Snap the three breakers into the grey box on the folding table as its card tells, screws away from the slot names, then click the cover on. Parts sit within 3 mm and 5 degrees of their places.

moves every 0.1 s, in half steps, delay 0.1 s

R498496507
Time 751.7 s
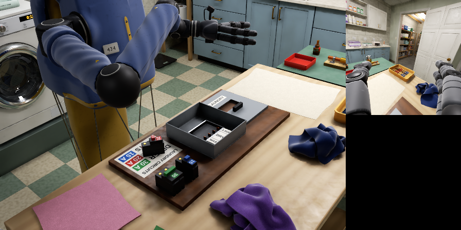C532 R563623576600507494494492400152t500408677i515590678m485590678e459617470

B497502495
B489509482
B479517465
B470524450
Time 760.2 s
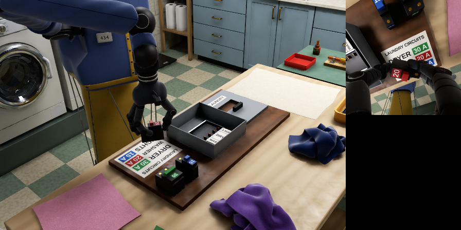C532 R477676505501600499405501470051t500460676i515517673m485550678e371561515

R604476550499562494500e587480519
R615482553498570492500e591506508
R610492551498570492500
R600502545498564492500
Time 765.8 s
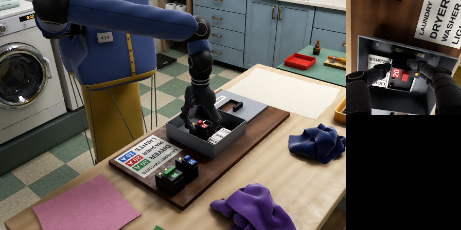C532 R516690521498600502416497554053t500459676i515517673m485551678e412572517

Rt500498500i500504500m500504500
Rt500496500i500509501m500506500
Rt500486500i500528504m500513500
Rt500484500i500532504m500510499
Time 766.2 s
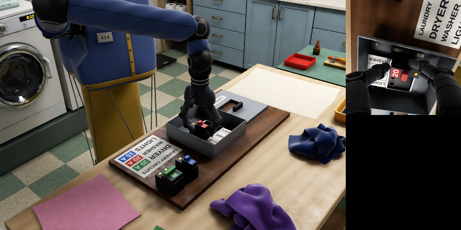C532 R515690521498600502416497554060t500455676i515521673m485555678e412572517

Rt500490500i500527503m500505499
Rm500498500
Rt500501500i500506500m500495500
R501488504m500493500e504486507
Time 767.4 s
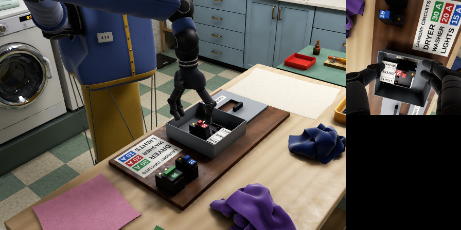C532 R510673513505600492417509556090t500443677i515555678m485556678e399556521

R427488409464510474500e374514474
R427490407464510472500e373518481
R427490407464510472500e372524485
R433492416469508475500e384532488
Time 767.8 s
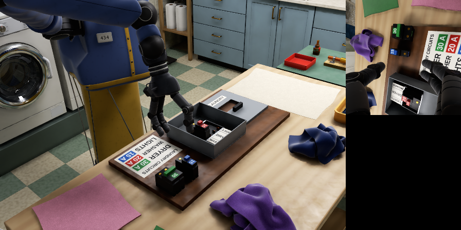C532 R493670490525590464427542554090t500443677i515555678m485556678e372558516

R442492426474506478500e397534491
R458494447479506483500
R475494467485504489500
R491498488493502496500
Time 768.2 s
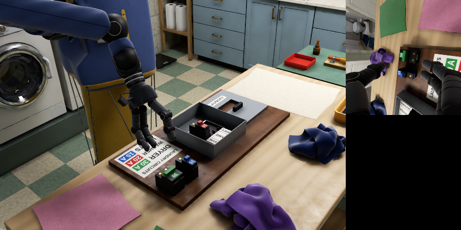C532 R483668475535579449436559549090t500443677i515555678m485556678e351564514

R498498499498500499500
hold
hold
R503500497505500503500
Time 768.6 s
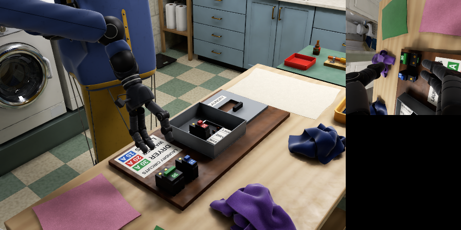C532 R481668473536577447438562547090t500443677i515555678m485556678e348565514

R507504494510500506500
R512510489518500512500
R514514482525500518500
R519518477535500524500
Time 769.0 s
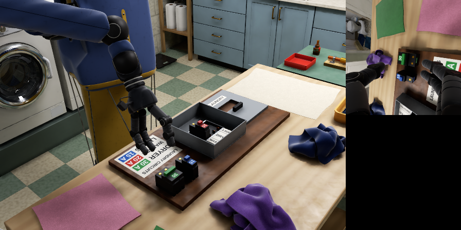C532 R482670471531584455434553553090t500443677i515555678m485556678e351565514

R520522474540502527500
R522522474540502527500e610508493
R522524474538500528500e621512496
R519528477533500525500e617524497
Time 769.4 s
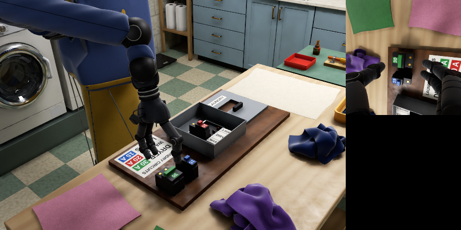C532 R486676466513597481427522565090t500443677i515555678m485556678e369566512

R514534482527502518500e602532497
R508542490518502512500
R505544497508500506500
R502546500
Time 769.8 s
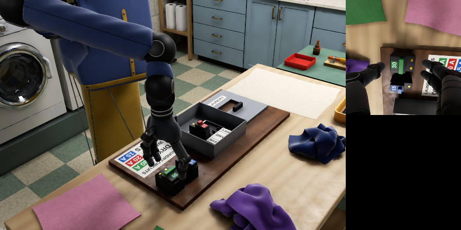C532 R488685462501600500426501567090t500443677i515555678m485556678e390571512

R500538500
R501528504
R501516504500500500500
hold
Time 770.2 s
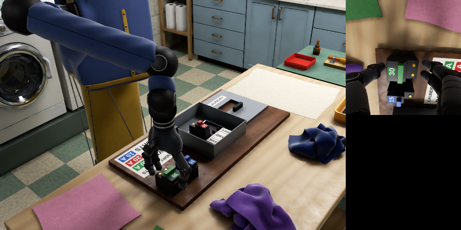C532 R488693462500600500426500567090t500443677i515555678m485556678e392576510

hold
hold
Rt500504500i500496500m500495500
hold
Rt500504500i500496500m500495500
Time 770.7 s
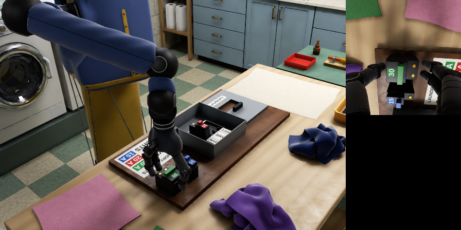C532 R488693462500600500426500567089t500443677i515555678m485555678e392577510

Rt500504500i500495500m500495500
Rt500504500i500495500m500495500
Rt500504500i500495500m500495500
Rt500499500i500495500m500495500
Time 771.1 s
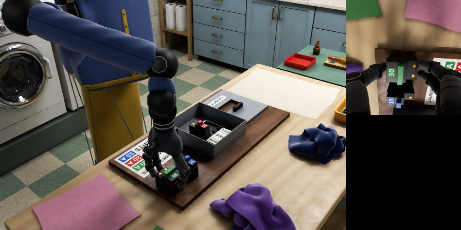C532 R488693462501600500426500567077t500448677i515549678m485548678e392577510

Rt500499500i500495500m500495500
Ri500495500m500495500
Rt500501500i500500499m500499500
Rt500512499i500493499m500493499
Rt500524496i500485497m500485497
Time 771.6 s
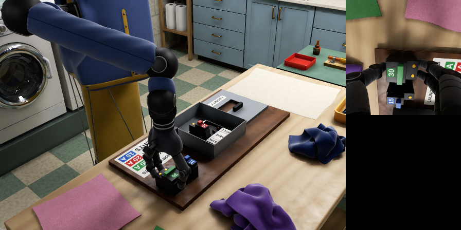C532 R488693462501600500426500567074t500448677i515545678m485544678e392577510

Rt500531493i500478495m500478495
hold
R501490504t500530493i500475495m500475495
R501478504
R502454501
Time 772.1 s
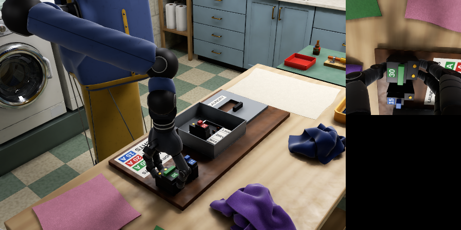C532 R488693462500600500426500567069t500451676i515544678m485544678e392577510

R500430502
R505412511
R511410526
R524424547498500500500e516444529
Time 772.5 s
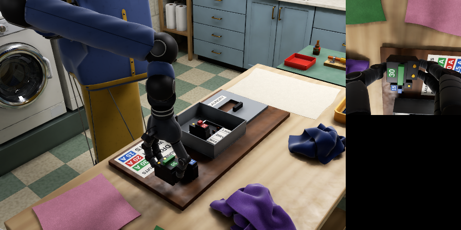C532 R489680463501600500426501567069t500451676i515544678m485543678e391570512

R536448569498500499500e519442532
R546466592498500499500e514462523
R550482609497500497500e513484511
R556490616497500497500
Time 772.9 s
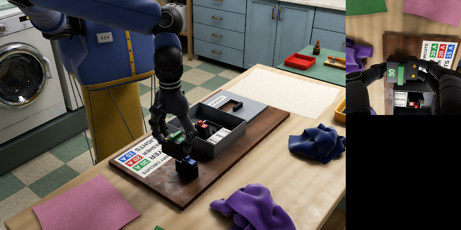C532 R496668476502600498426503567069t500451676i515543678m485543678e393558518

R557492618499500496500
R559492619499500496500
R559492617497500497500
R557492618497500497500e543494514
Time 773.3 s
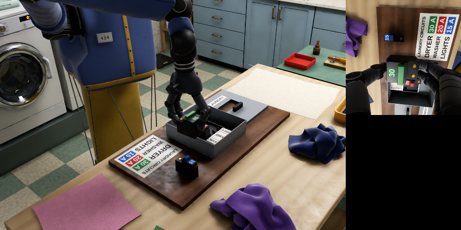C532 R507667501504600495426506567069t500451676i515544678m485543678e397556521

R556494614499500496500e543494516
R548502599499500496500
R536516577
R523534550
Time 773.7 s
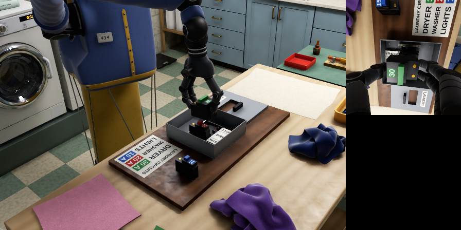C532 R519667525507600493427510567069t500451676i515544678m485543678e407554524

R510552524500500498500
R500560508
R496554501
R498542500e505528486
